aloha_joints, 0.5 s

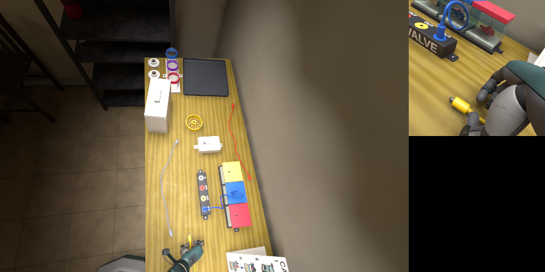R joints 72 59 109 -30 30, 262 -519 811, 33 -3 -94, -10 -100 0, 10, tips 17 29 106, 17 65 107, 6 43 74. Torso joints 718. Base. Camera 385 -480 1818, 32 -26 -91, -35 -93 14
[1.253, 1.037, 1.904, -0.518, 0.532, 0.11, 0.017, 0.029, 0.106, 0.017, 0.065, 0.107, 0.006, 0.043, 0.074, 0.718, 0.000, 0.000, 0.000]

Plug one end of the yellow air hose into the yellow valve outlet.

[1.249, 1.081, 1.873, -0.532, 0.529, 0.11, 0.017, 0.028, 0.107, 0.018, 0.066, 0.108, 0.006, 0.043, 0.074, 0.718, 0.000, 0.000, 0.000]
